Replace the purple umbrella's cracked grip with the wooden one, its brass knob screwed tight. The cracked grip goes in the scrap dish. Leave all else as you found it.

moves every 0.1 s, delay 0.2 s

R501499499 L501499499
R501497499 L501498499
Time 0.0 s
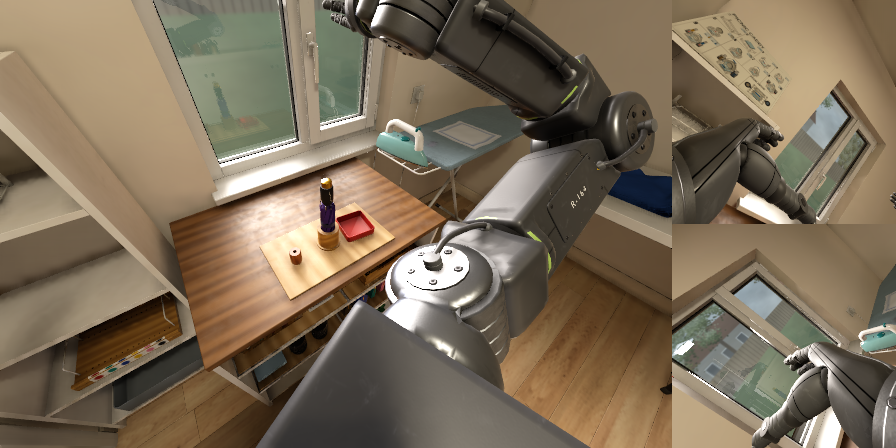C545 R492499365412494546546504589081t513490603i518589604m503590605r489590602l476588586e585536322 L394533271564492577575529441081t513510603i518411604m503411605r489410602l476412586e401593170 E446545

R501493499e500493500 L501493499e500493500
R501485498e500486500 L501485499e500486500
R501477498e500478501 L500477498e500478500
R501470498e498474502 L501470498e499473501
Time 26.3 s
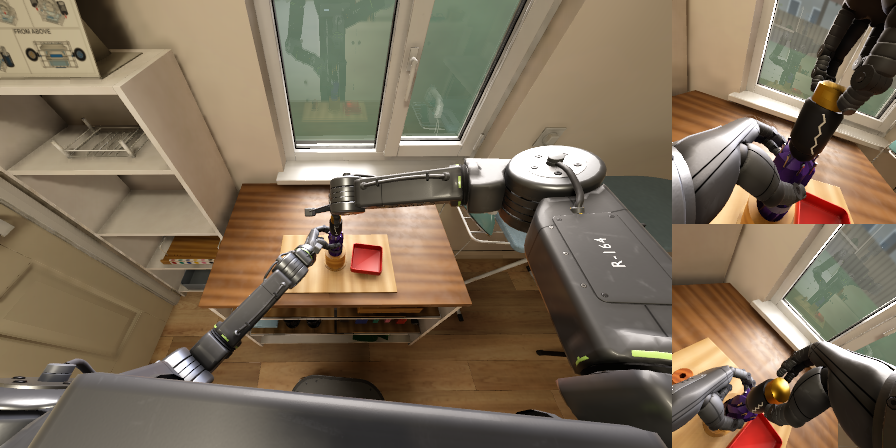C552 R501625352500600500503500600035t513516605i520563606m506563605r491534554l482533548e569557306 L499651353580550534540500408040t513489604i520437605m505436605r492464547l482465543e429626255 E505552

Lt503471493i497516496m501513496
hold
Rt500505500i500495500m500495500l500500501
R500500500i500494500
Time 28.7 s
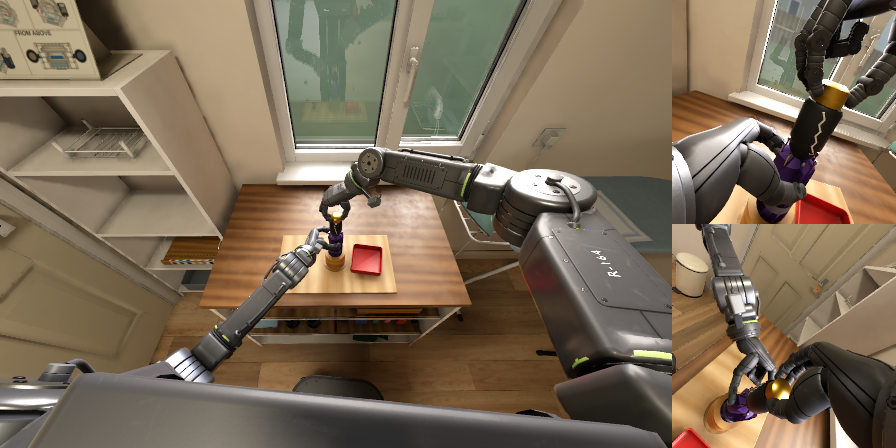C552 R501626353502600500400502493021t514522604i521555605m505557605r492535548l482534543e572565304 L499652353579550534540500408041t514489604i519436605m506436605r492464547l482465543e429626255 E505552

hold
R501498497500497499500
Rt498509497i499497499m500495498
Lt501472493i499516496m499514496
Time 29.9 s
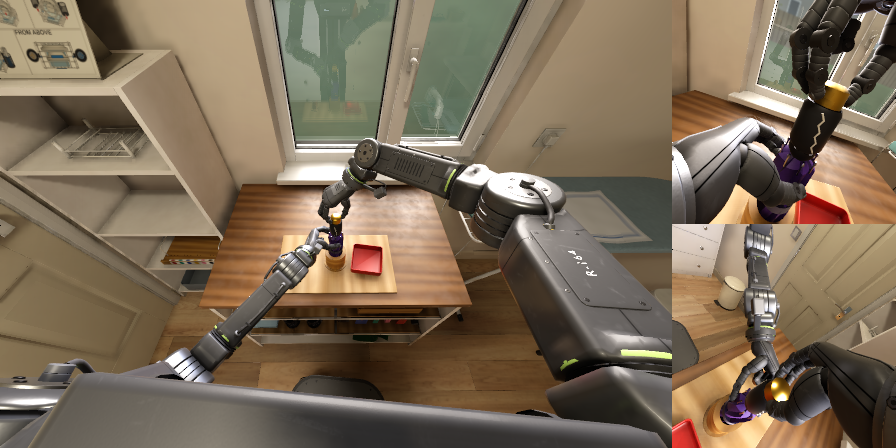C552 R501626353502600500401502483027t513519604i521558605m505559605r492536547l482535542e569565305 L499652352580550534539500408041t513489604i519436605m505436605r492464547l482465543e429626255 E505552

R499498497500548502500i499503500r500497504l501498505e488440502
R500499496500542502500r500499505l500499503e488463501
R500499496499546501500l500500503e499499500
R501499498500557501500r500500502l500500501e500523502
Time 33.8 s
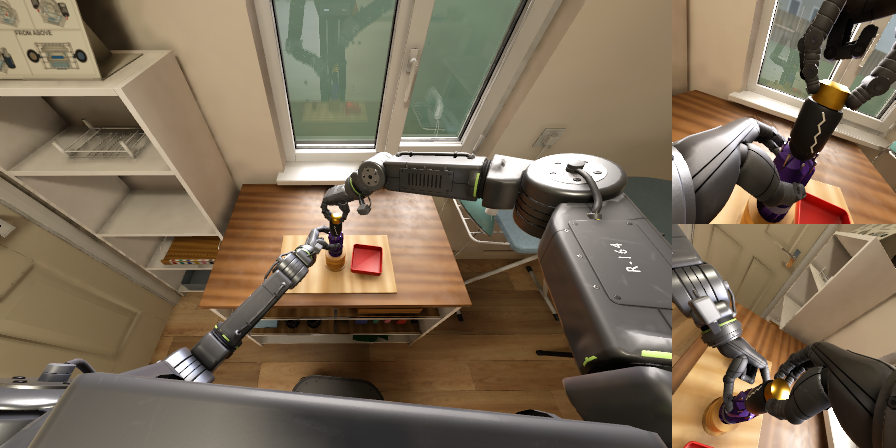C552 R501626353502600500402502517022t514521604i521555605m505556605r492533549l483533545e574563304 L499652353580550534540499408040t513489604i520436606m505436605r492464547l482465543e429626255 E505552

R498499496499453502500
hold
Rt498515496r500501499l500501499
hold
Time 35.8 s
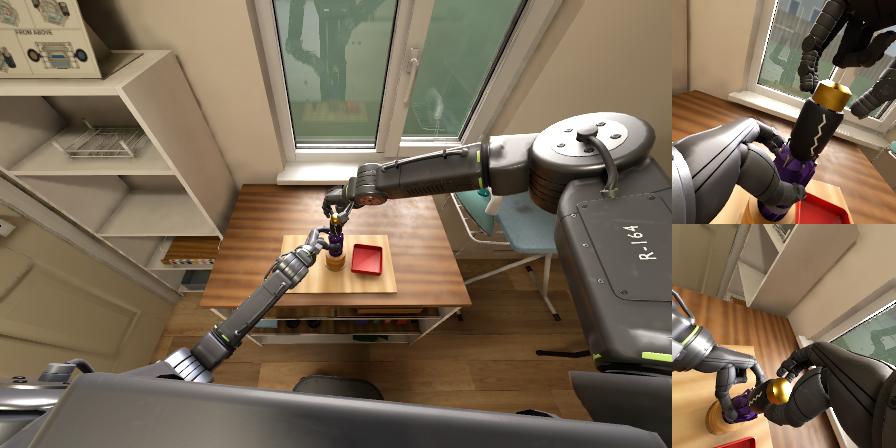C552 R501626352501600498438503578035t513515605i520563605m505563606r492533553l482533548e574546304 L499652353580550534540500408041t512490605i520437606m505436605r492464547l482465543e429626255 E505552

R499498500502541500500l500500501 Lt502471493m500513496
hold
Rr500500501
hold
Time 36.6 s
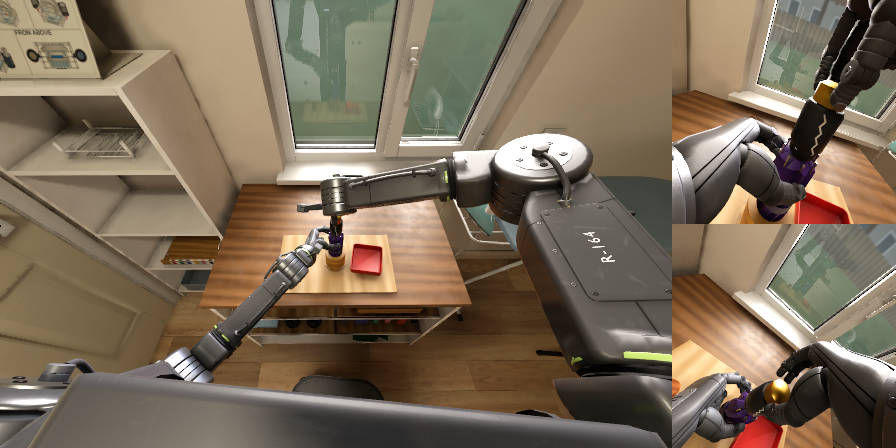C552 R501625353500600500508500600035t513515605i520563605m505563606r492533556l482533550e566553307 L499651353580550534540500408041t513490604i520437606m505436605r492464547l482465543e429626255 E505552

hold
R501499498500499500500i500494500m500494500
R501499498500498500500t500499500i500494500m500494500
R501499498500496500500t500499500i500494500m500499500
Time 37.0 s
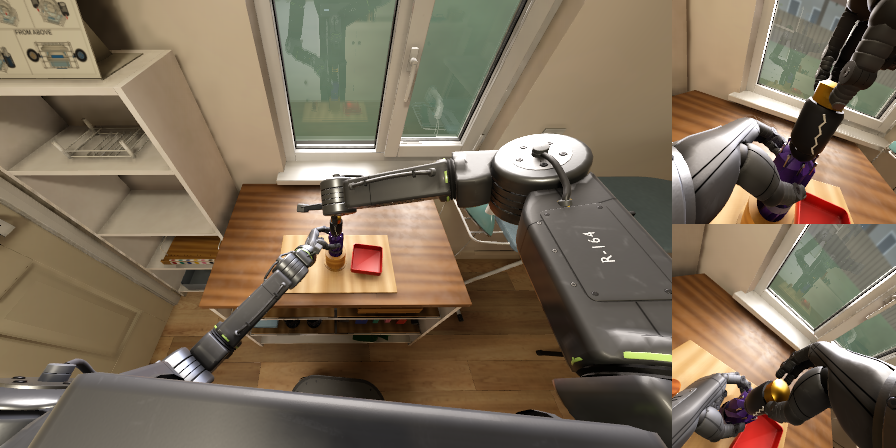C552 R501625353500600500508500600028t513519605i520559606m505559606r492533556l482533550e566553307 L499651353580550534540500408041t513490604i520437606m505436605r492464547l482465543e429626255 E505552

R501499499500494500500t500503499i499499499m500498499
R500500499500491500500t500511498i499498499m500497498r500501499l500500499
R501500499500485500500t500514497i499496499m500495498r500500497l501500498
R500499498499468500500e518494496
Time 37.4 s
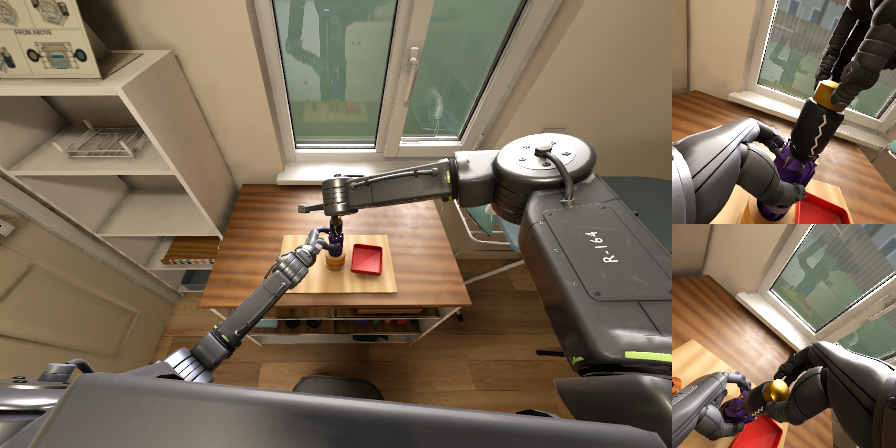C552 R501625353500600500505500600025t513518605i521555606m505556606r492533556l482533550e567552306 L499651353580550534539500408041t513490604i520437606m505436605r492464547l482465543e429626255 E505552

R501499498499451500500i499494498l501500498
R501499498500444500500i499493498m500494498r500500498l500500498e522487494 Lt503471493
R501500498500445501500t500513497m500493498r500500498l500500498e511481496
R501499499500449501500t500515496i499492498r500500498l500500498
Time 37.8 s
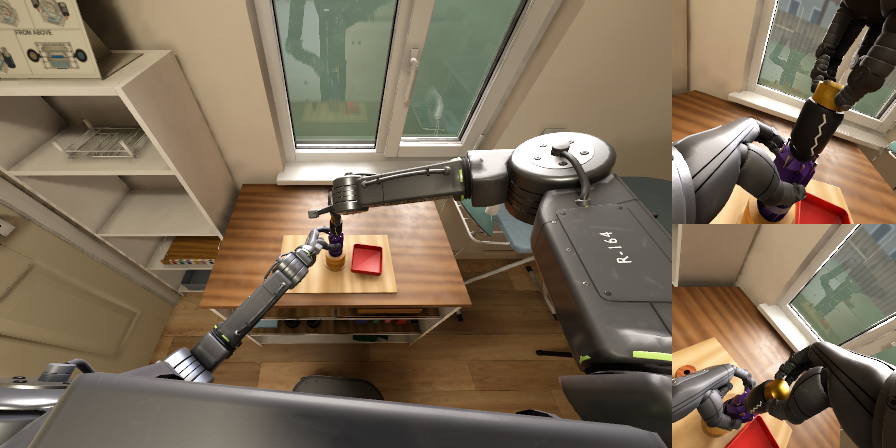C552 R501626353501600499466502594023t513520604i520556605m505556605r492533553l483533548e574550305 L499652353580550534540500408041t513490604i520437606m505436605r492464547l482465543e429626255 E505552

R500499500500453501500r500500498l500500498
R500499501501456501500r500500498e507522499
R500499501500456501500m500493497r500500498l500501498
R501499499499449501500r500501498
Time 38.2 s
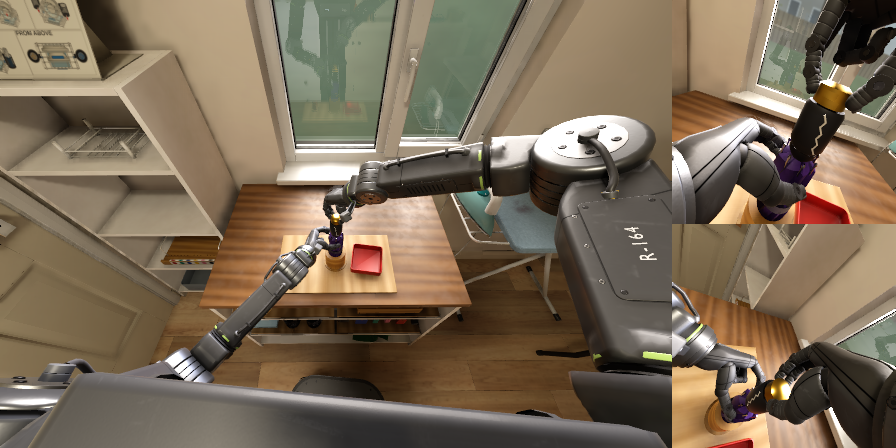C552 R501626352502600499423502564022t513521604i520556605m505556605r492533551l482533546e575546304 L499652353580550534540500408040t513490604i520437606m506436605r492464547l482465543e429626255 E505552

R501499498499440501500e481548502
R500499498500433502500
R499499498500431502500
R498499497500447502500m500493498r499501499l500501499
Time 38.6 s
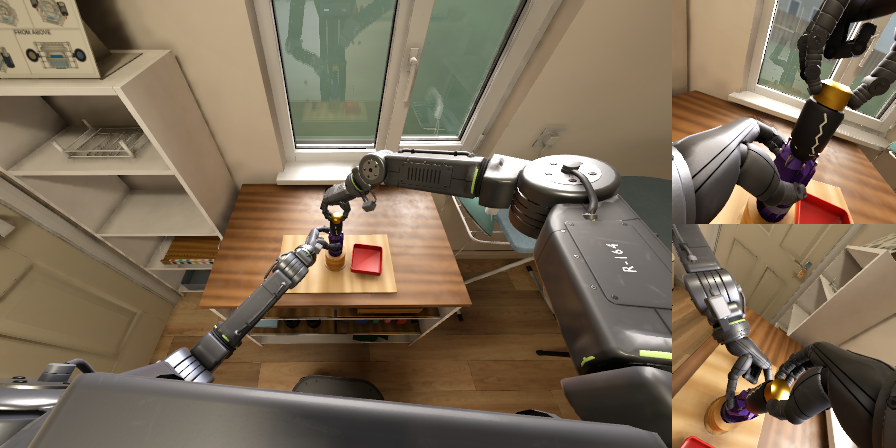C552 R501625353502600499401502513022t513521604i520556605m505556605r492534548l482534544e575560304 L499651353580550534540500408040t514490605i520437606m506436605r492464547l482465543e429626255 E505552

R499499496499469501500
R500499497
hold
hold
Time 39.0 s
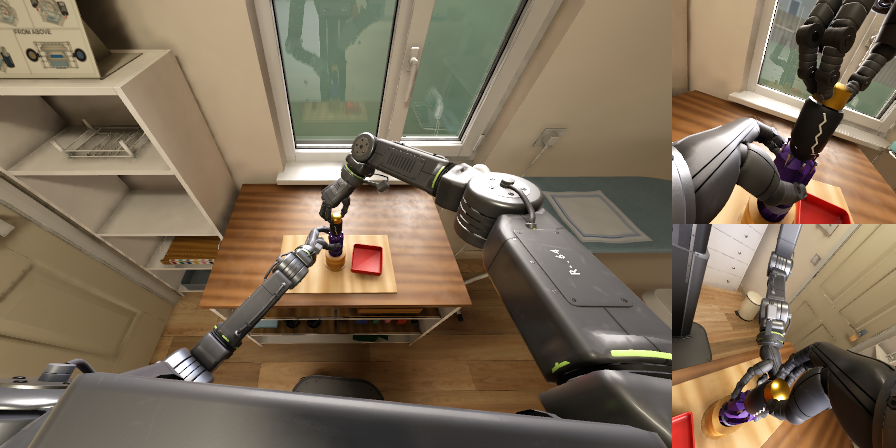C552 R501625352499600499413499451022t513521604i520556605m505556605r491535547l482534543e560567306 L499652352580550534540500408040t514490605i520437606m505436605r492464547l482465543e430626255 E505552

R501499499501500499500
Rr500501499
hold
R501499498500502500500t500509498i499495499m500496499r500501500
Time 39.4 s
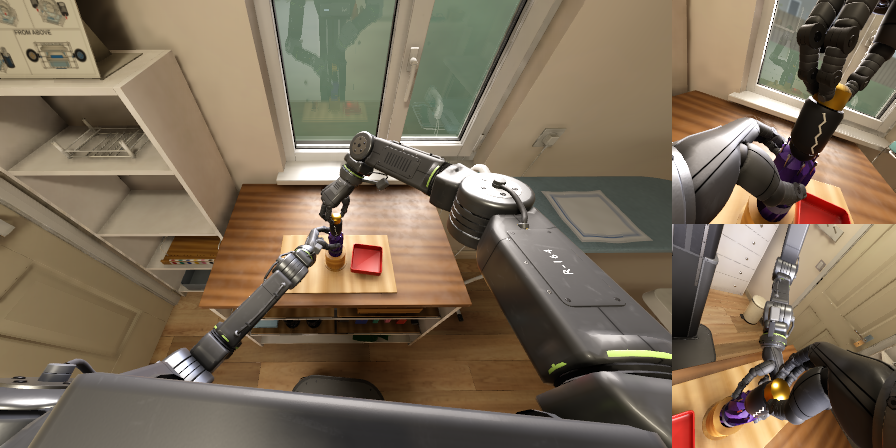C552 R501625353500600499414500449022t513521604i520556605m505556605r491535547l482535543e558567306 L499652353580550534540500408040t514489604i520436606m505436605r492464547l482465543e429626255 E505552

R501499498500507500500t500502500i500499500m500499500r500499500
R501499498500519500500t500499500i500501500m500501500e522495499
R501499499501539499500t500499500i500502500m500501500
R501499499501557499500t500498500i500502500m500502500
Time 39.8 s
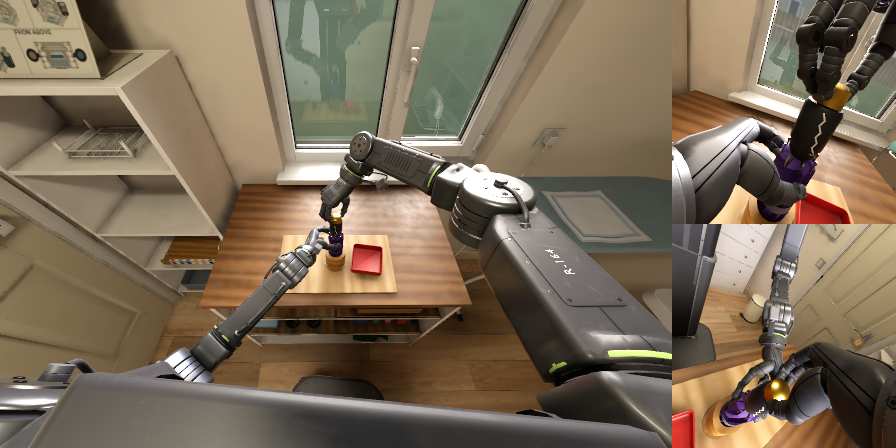C552 R501625353500600499413500451023t513520605i520556606m505556605r491535547l482535543e559567306 L499652353580550534540500408040t513489604i520436606m506436605r492464547l482465543e429626255 E505552

R501499498501567500500t500498500i500503500m500503500e548470493
R500498497501566502500t500496500i500506500m500506500r500500502l500500501e527449497 Le500500502
R499498497501556503500t500497500r500499503l500499505
R500498497501546502500i500503500r500499506l500499504
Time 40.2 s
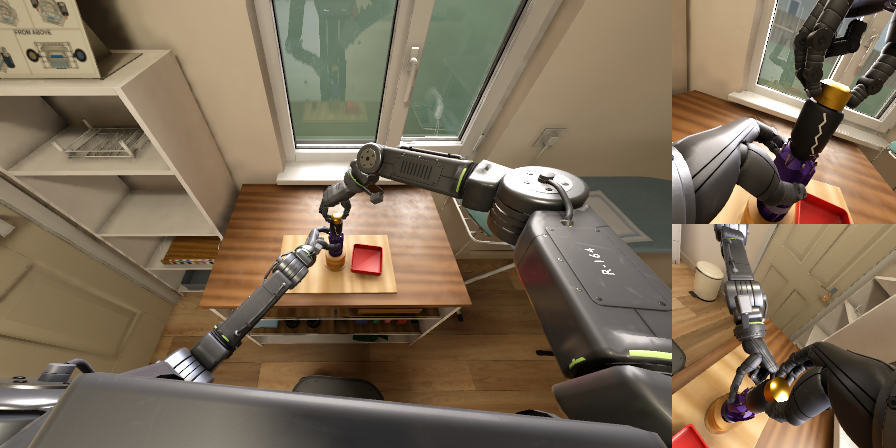C552 R501626353503600500400503503028t513518605i520559606m505559606r492535547l482535543e573562304 L499652353580550534539500408040t513490604i520436606m506436605r492464547l482465543e429626255 E505552

R500499497500539501500l500499502e475449501
R500499496499539501500l501499503e487480501
R500499497499550501500r500500502e500513502
R500498500501562501500t500501500r500500502
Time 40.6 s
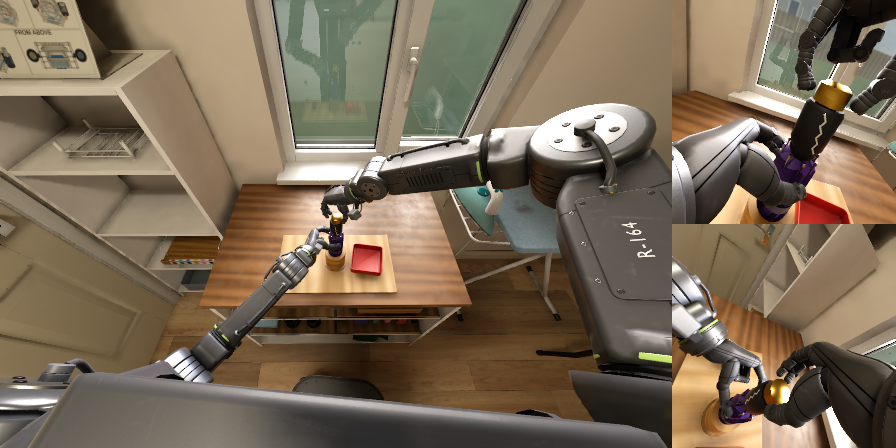C552 R501626353502600500419501559036t513515605i520564606m505563606r492533552l482534547e571541304 L499651353580550534539500408040t513490604i520437606m506436605r492464547l482465543e429626255 E505552

R501497502502570501500l500500501e489536506
R501497502503566500500l500500501
R500498500502545500500
Rr500500501
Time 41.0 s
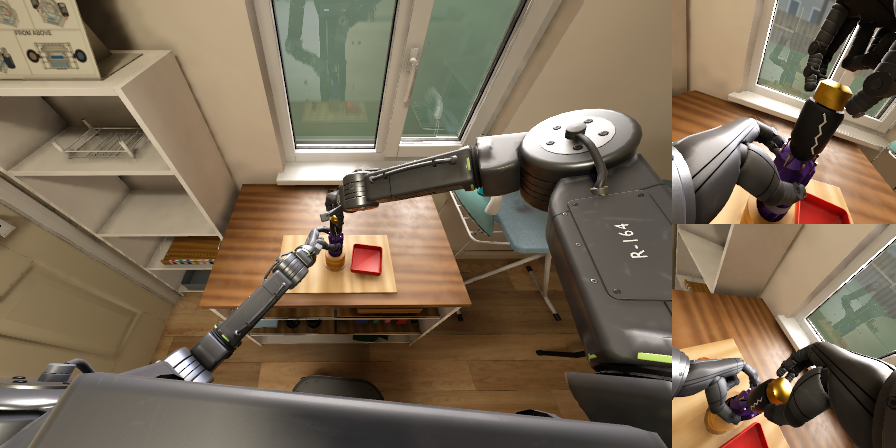C552 R500626352501600498469502595035t513515605i520564606m505563606r492533555l482533549e570546305 L499652353580550534540500408040t513489604i520437606m506436605r492464547l482465543e429626255 E505552

hold
R501500498500502500500
hold
hold
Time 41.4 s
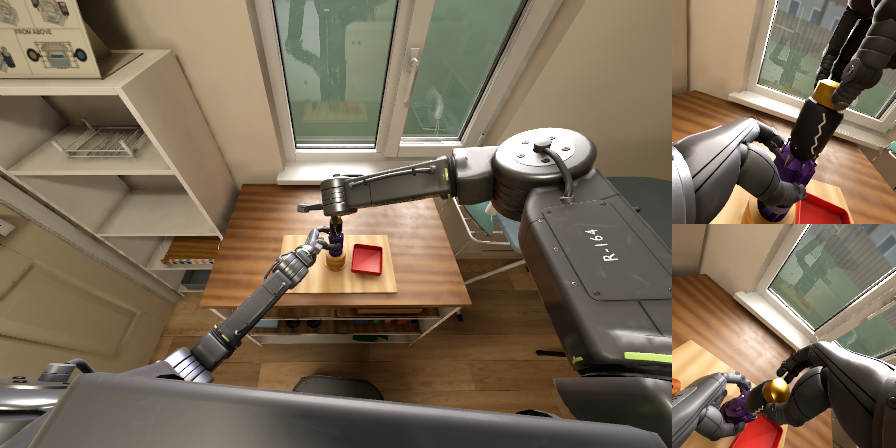C552 R501625353500600500508500600035t513516605i520564606m505563606r492533556l482533550e566551307 L499652353580550534540500408040t513490604i520437606m506436605r492464547l482465543e429626255 E505552

R501499499t500502500i500498500m500498500
R501499499500499500500t500505500i500494500m500494500
R501499499500498500500t500505500i500494500
R501499499500497500500t500505500i500493500m500494500
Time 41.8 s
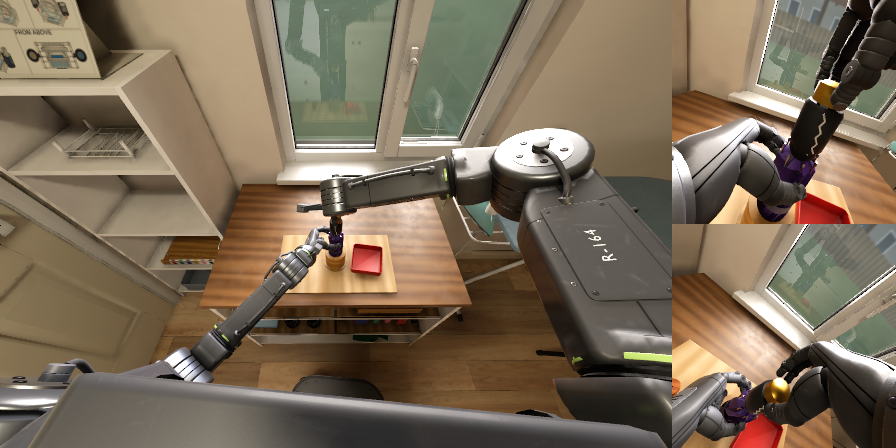C552 R501625353500600500509500600033t513517605i520563606m505562606r492533556l482533550e565551307 L499652353580550534540500408040t513490604i520437606m506436605r492464547l482465543e429626255 E505552

R501499499500496500500t500500499i500493500m500494500
R501499499500494500500t500502499i499498499m500498499
R501500499500491500500t500509498i499497498m500497498r500500499l500500499
R501500499500485500500t501516497i499495498m500496498r500500497l500500498e509495498
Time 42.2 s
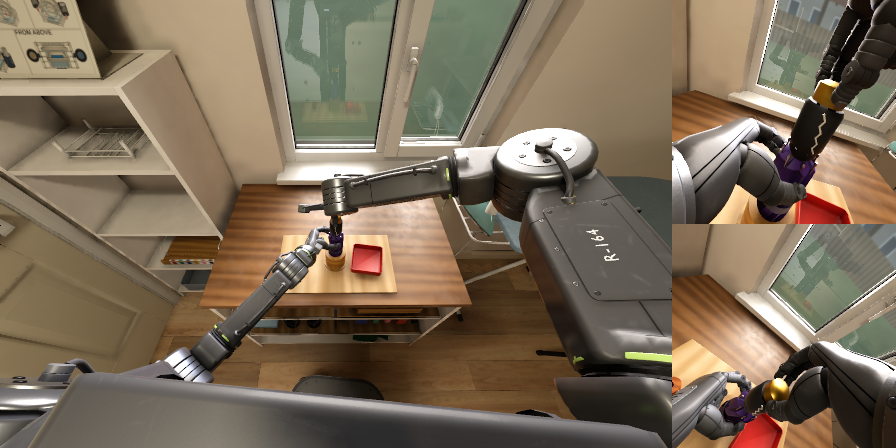C552 R501625353500600500505500600025t513518605i521556606m505556606r492533556l482533550e566551307 L499652353580550534540500408040t513490604i520437606m506436605r492464547l482465543e429626255 E505552

R501499499500468500500t501518496i499493499m500494498l501500498
R500499498500451500500t500516496i499493499m500493498r500500497l501501498e524490494
R501499498500444500500i499492498l501501498
R501499498499445500500t499514496r500500498
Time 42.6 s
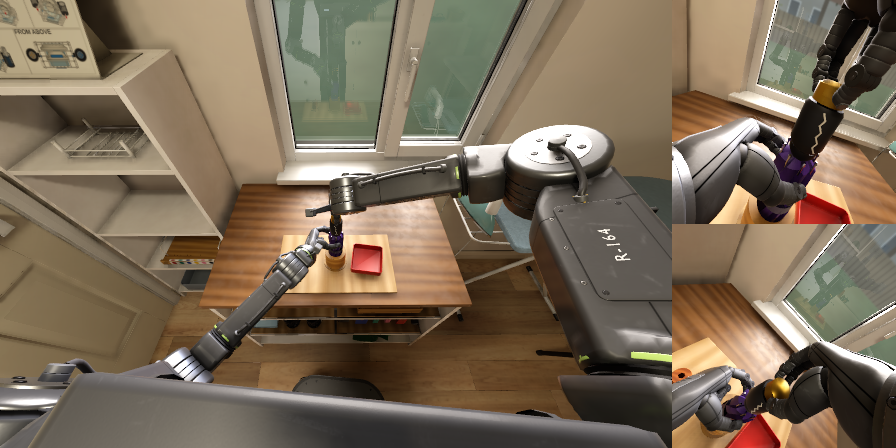C552 R501625353501600499482501598022t514522604i520556606m505557605r492533553l482533548e569549306 L499651353580550534540500408040t514489604i520436606m506436605r492464547l482465543e429625255 E505552

R501499499499449501500r500500498l500500498
R500499500500453501500
R500498501501456502500r500500498l500500498
R500498500501456501500
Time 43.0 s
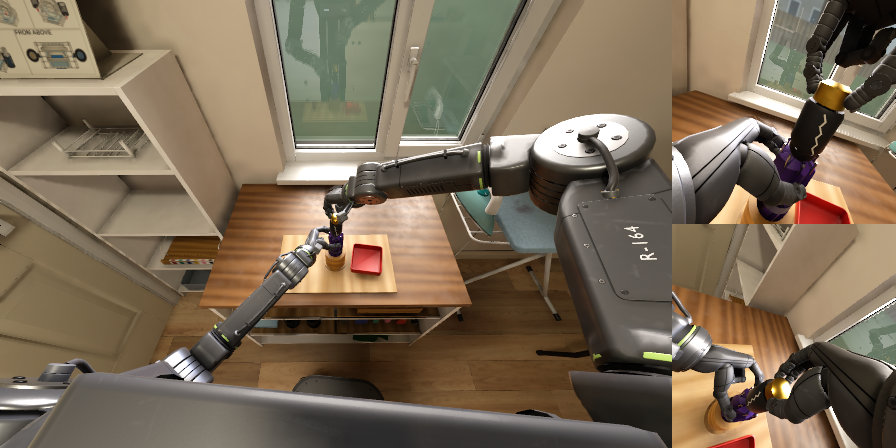C552 R501625352502600498427502568022t514522604i520556605m505557605r492533551l482533546e574545304 L499651353580550534540500408040t513490604i520437606m506436605r492464547l482465543e429626255 E505552

R501499499500449501500
R501499498499440501500m500493497r500501498l500501499
R500499497499433501500e456538507
R499499497499431501500
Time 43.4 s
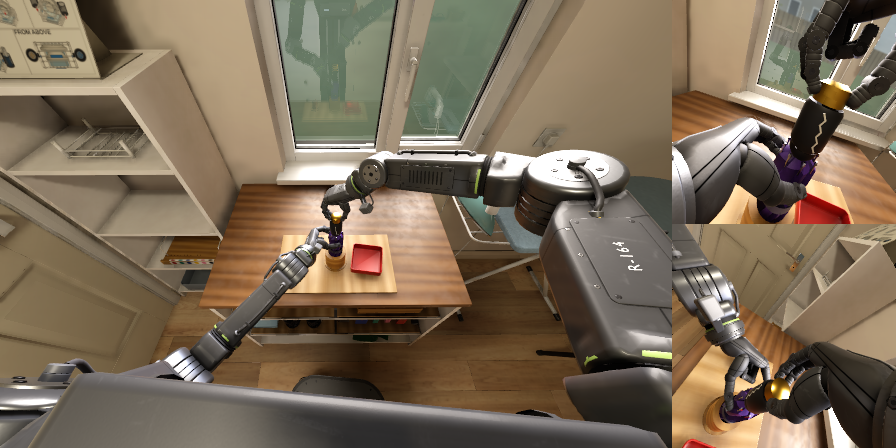C552 R501625353502600500402502522022t514522604i521556605m505556605r492533549l482534544e577556303 L499651353580550534540500408040t514489604i520436606m506436605r492464547l482465543e429625255 E505552

R499499497500447501500
R499498497500469501500
Rr500501499l500501499
hold
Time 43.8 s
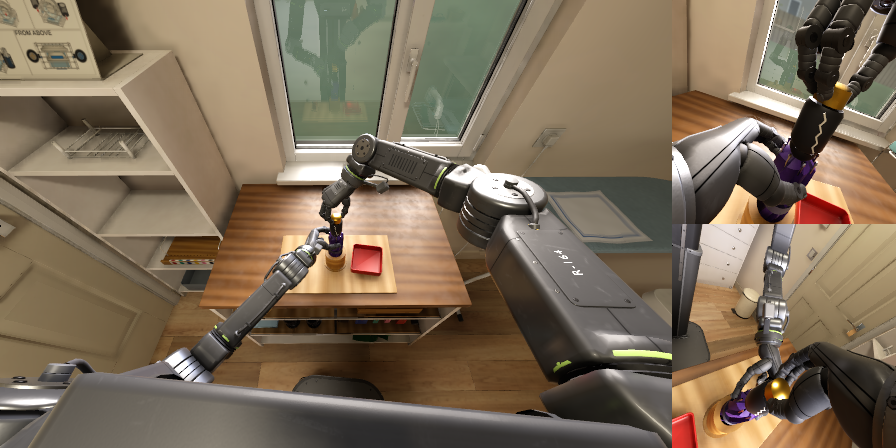C552 R501626353500600500411500454022t514521604i521556605m505556605r492534548l482534543e562567305 L499652352580550534540500408040t514490605i520436606m506436605r492464547l482465543e429626255 E505552

hold
hold
hold
hold
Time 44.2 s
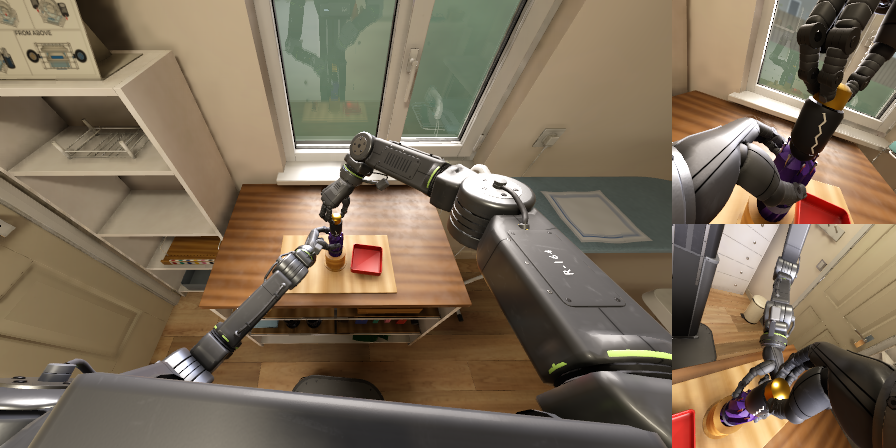C552 R501626353500600500414500449022t514522604i521556605m505556605r492535547l482535543e558567306 L499652352580550534540500408040t514490604i520436606m506436605r492464547l482465543e429626255 E505552

hold
R501498497
hold
hold
Rt498515496r499501500
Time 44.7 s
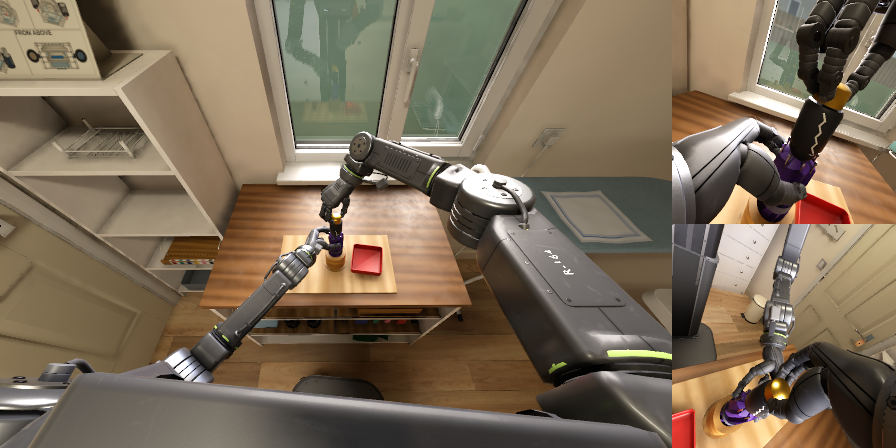C552 R501626353500600500414500449022t514522604i521556605m505556605r492535547l482535543e558567306 L499652352580550534540500408040t514490604i520436606m506436605r492464547l482465543e429626255 E505552

hold
hold
R501498498500505500500t499509498i499496499m500496499
R501498498500514500500t500501500i500499500m500499500 Lt501471493m500512497
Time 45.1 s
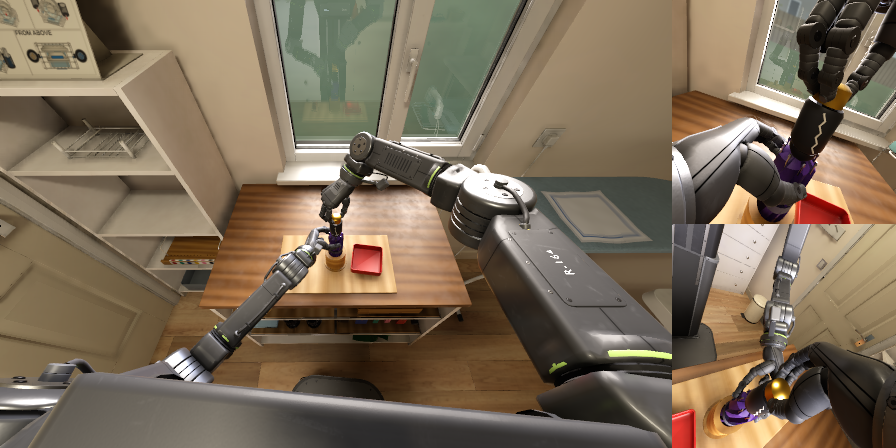C552 R501626352500600500414500449022t513522604i521556605m505557605r491536547l482535543e558567306 L499652352580550534540500408040t514490604i520437606m506436605r492464547l482465543e429626255 E505552

R501498499500533500500t501499500i500501500m500501500e536494497
R501498499501552500500t501499500i500502500
R501498499501565499500t501499500i500502500m500502500e552472492
R500498498501568500500t501498500i500502500m500502500e535452495
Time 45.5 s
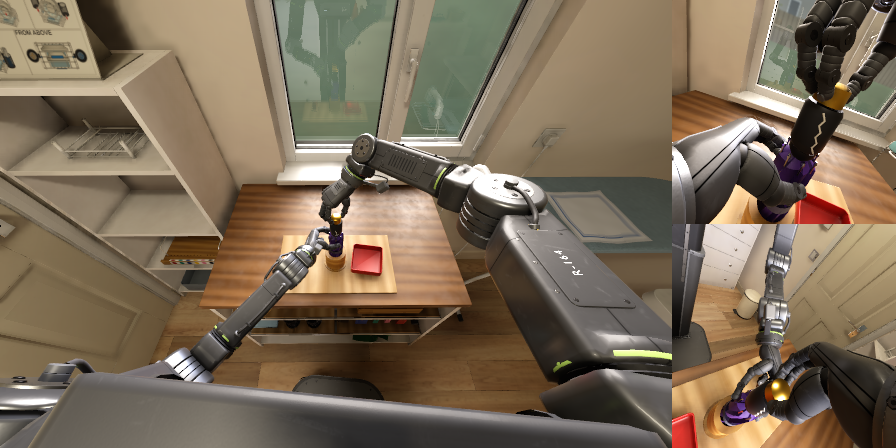C552 R501626352501600500408501462025t512520605i521556606m505558605r491536547l482535543e564567305 L499652352580550534540500408041t513489604i520436606m506436605r492464547l482465543e429626255 E505552

R499498497501560502500t500496500i500506500m500505500r500500501l500499502
R500498497501550503500i499505500m500503500r501497503l500499503
R500499497500542502500m500502500r500498505l501498505e483451501
R501500496499543501500r500499503l500499503e490480501
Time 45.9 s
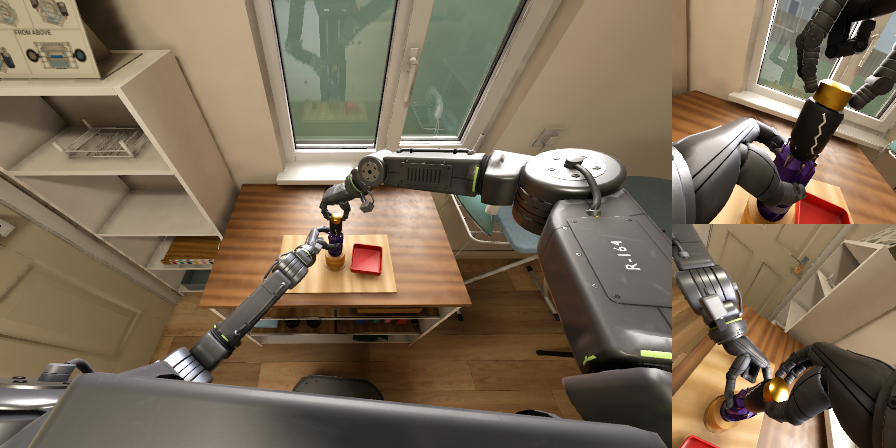C552 R501625353503600500406502534030t513517605i521560606m505561605r491536547l482535543e576553304 L499651353580550534540500408041t513489604i520436606m506436605r492464547l482465543e428625255 E505552

R500500497499552500500r500500502e497511502
R500498500501563501500r500500502l500500501
R500497503503570501500
R500496502503566501500r500500502l501500501e468517508
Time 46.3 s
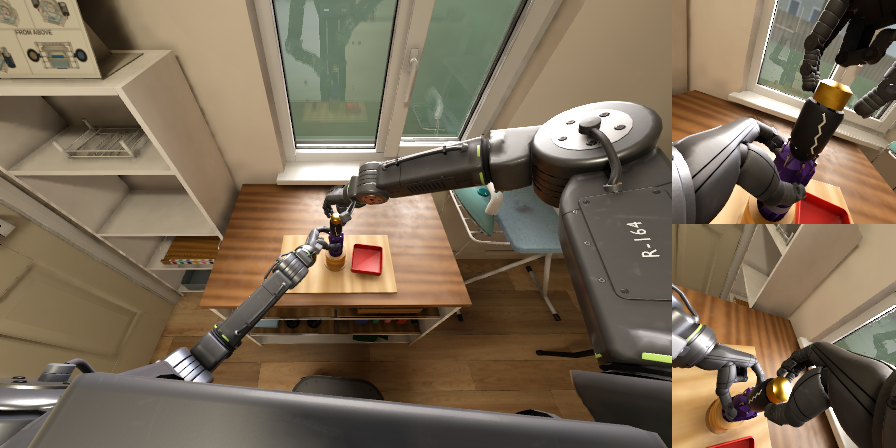C552 R501626352502600498435503576035t513515605i520564606m505563605r492534551l481534547e573543304 L499652353580550534540500408041t513489604i520436606m506436605r492464547l482465543e429626255 E505552

R499498500502546500500r500500502l500500501
Rl500500501
Rr500500502l500500501
hold
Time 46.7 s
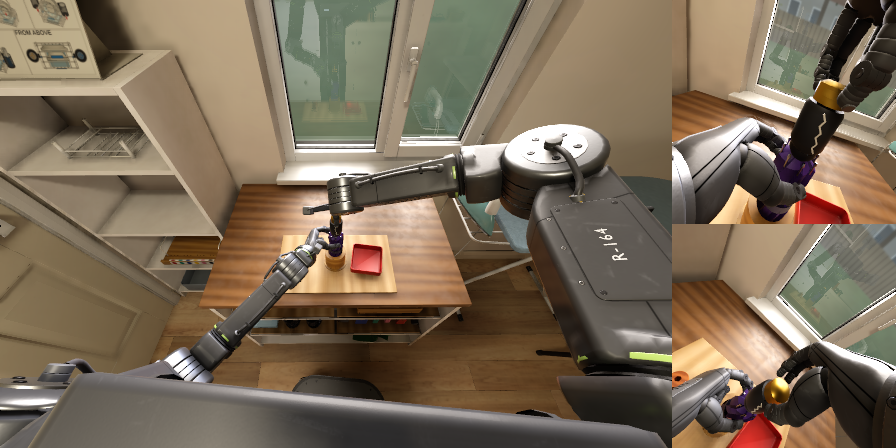C552 R501625353500600499502501600035t513515605i520564606m505563605r492534554l482533548e567549306 L499651353580550534540500408041t513489604i520436606m506436605r492464547l482465543e429625255 E505552

hold
hold
hold
hold
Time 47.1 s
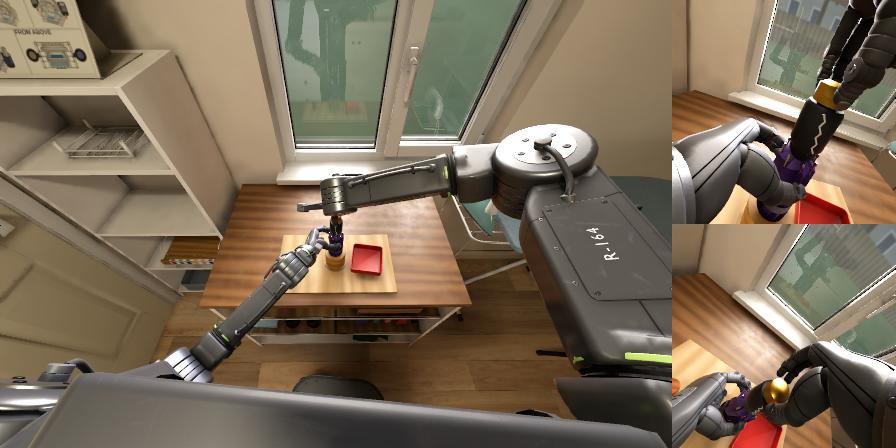C552 R501625353500600500509500600035t513515605i520564606m505563605r492533556l482533549e565550307 L499651353580550534540500408041t513489604i520436606m506436605r492464547l482465543e429625255 E505552

R500500499
Lt503471493
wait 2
R501500499t500505500i500495500m500496500l501499501
R501500499501499500500t500506500i500494500m500495500
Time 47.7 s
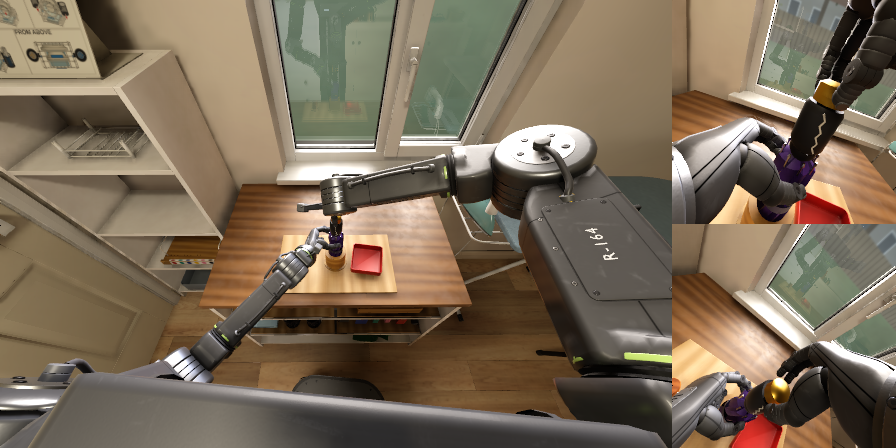C552 R501625353500600500508500600035t513515605i520564606m505563605r492533556l482533549e565550307 L499651353580550534540500408041t513489604i520436606m506436605r492464547l482465543e429625255 E505552

R501500499501498500500i500494500m500495500
Rt500500499i500494500m500495500
R501499499500496500500t500499500i500494500m500495500
R501499498500495500500t500502499i500498499m500499499
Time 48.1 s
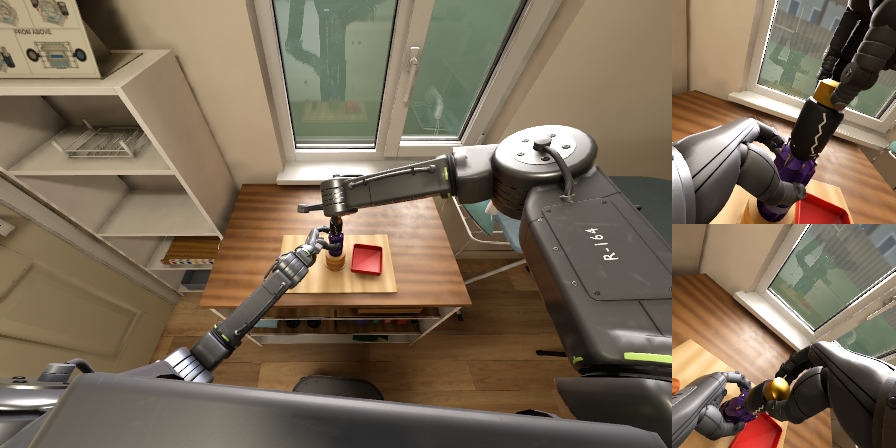C552 R501625353500600500507500600026t513519605i520558606m505558605r492533556l482533550e565550307 L499651353580550534540500408041t513489604i520436606m506436605r492464547l482465543e429625255 E505552

R501499498500491500500t500510499i500498499m500499499r500500499l500500499
R501499498500485500500t501516496i499495498m500497498r500500497l500500498
R501499499500468500500t501517496i499492498m500494498e519495496
R500499499500451500500t500515496m500493497l501500498
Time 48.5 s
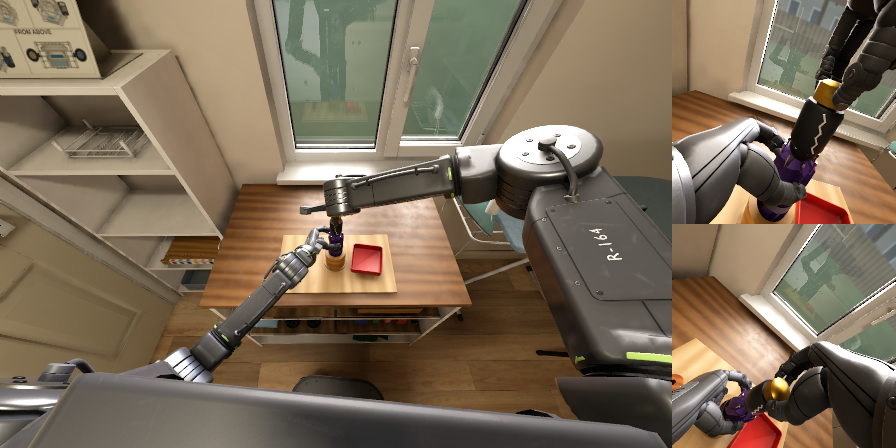C552 R501625353501600500500500600024t513520604i520557606m505557605r492533555l482533550e566550306 L499651353580550534540500408041t513489604i520436606m506436605r492464547l482465543e429625255 E505552

R501499499500444500500i499490497r500500498l501501498e521486494
R501499498499446501500r500500498
R501499498499450501500r500500498l500500498
R500499500500455501500
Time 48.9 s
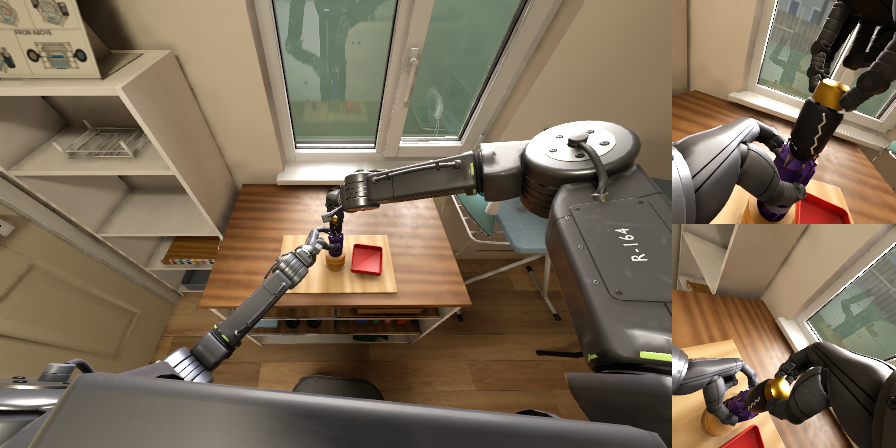C552 R501626352501600500450501587022t513521604i520556605m505556605r492533552l483533547e573548305 L499652353580550534540500408041t513489604i520436606m506436605r492464547l482465543e429626255 E505552

R500498501501457501500i498491498m500494498r500500498l500500498
R500498500501458501500
R501499499500452500500
R501499498500442501500t501515496r500501498l500501499
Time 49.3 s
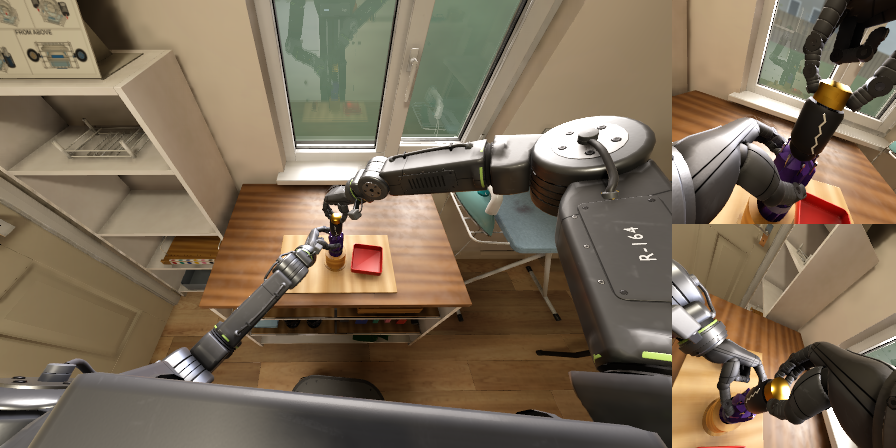C552 R501625353501600500414501550022t513521604i520556605m505556605r492533550l482533545e575546304 L499652353580550534540500408041t513489604i520436606m506436605r492464547l482465543e429626255 E505552

R500499497500434501500
R499499497500430501500e441528509
R499499497500443501500
R499499497500464501500
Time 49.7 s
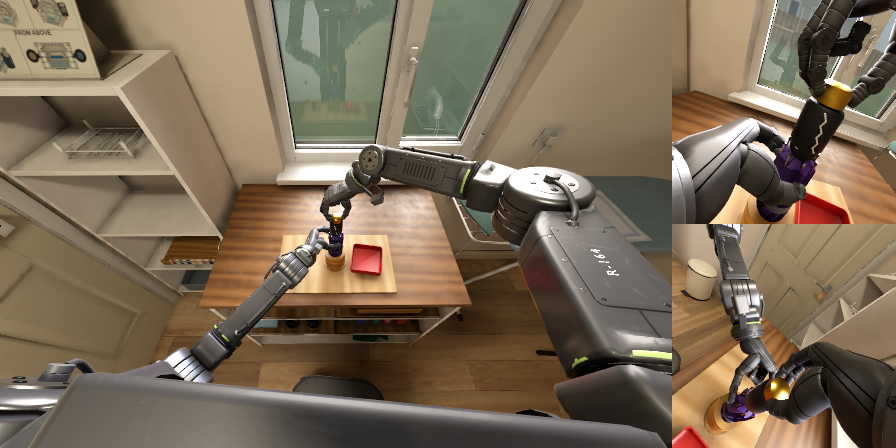C552 R501625353501600500401501487022t514521604i520556606m505556605r492534548l482534544e573563304 L499652353580550534540500408041t513489604i520436606m506436605r492464547l482465543e429626255 E505552

Rt500515496r500501499l500501499
Rt500513497i499492498m500495499
Rt499510497i499493498m500496499
R501499498500500499500t499510498r499501499
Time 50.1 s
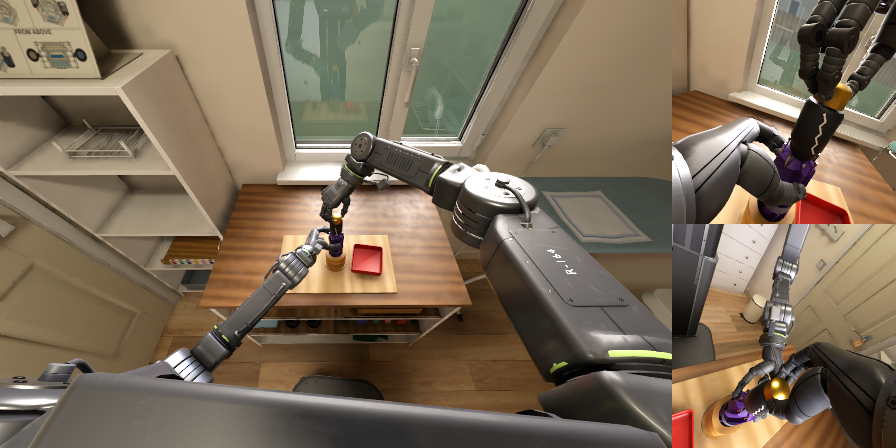C552 R501625352499600500414499449022t513521604i520556606m505556605r492535548l482535543e559567306 L499652352580550534540500408041t513489604i520436606m506436605r492464547l482465543e429626255 E505552

hold
hold
R501499499500506500500t500508498i500496499m500497499
R501499499500515500500t500502500i500499500m500499500
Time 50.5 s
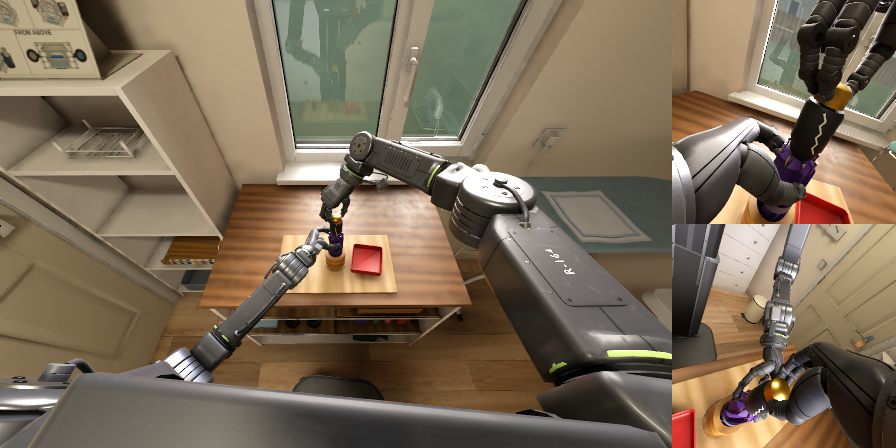C552 R501625352500600500414500448023t513520604i520556605m505556605r491536547l482535543e558567306 L499652353580550534540500408041t513489604i520436606m506436605r492464547l482465543e429626255 E505552

R501499499501534500500t500499500i500501500m500501500e539494496
R501499499501552500500t501499500i500501500m500501500
R502499499501564500500t501498500i500502500m500502500e550473493
R501499498501568501500t501498500i499502500m500502500e533453496
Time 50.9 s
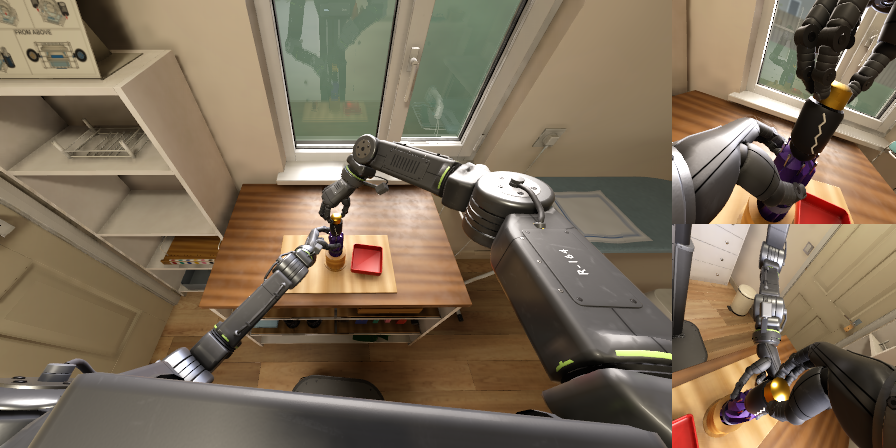C552 R501625353501600500405501469025t512519605i520557606m505557605r491536547l482535543e564566306 L499652353580550534539500408041t513489604i520436606m506436605r492464547l482465543e429625255 E505552

R500498497501560502500t500496500i499506500m500505500r500500501l500500501
R499498497501549503500t500497500i500505500r500499503l500499503
R499498497500540502500r501497504l501497504e479448501 Lt504471493m499513497
R500499497499537501500r500499505l500499503e485473501
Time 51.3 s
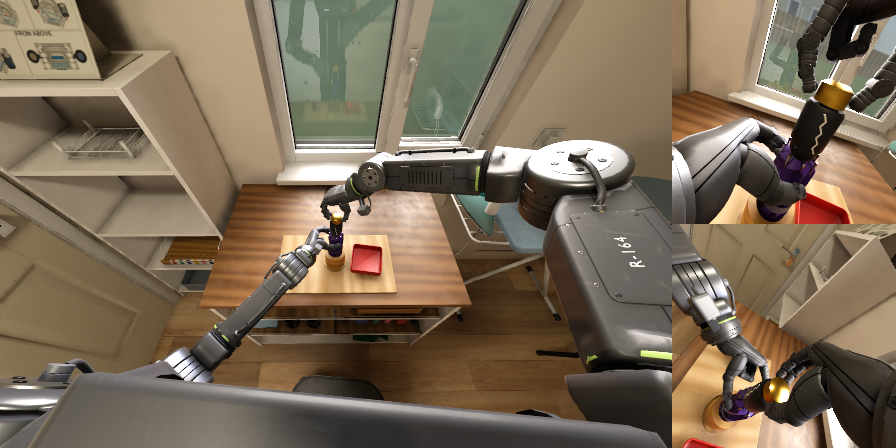C552 R501626353502600501409502541033t513516605i520562606m505561605r491536547l482535543e576553304 L499652353580550534540500408041t513489604i520436606m506436605r492464547l482465543e429625255 E505552

R500500496499546501500e499506501
R501499499500558501500i500499500r500500502l500500501
R501498501502569501500r500500502l500500501
R501496502503570501500e470519508
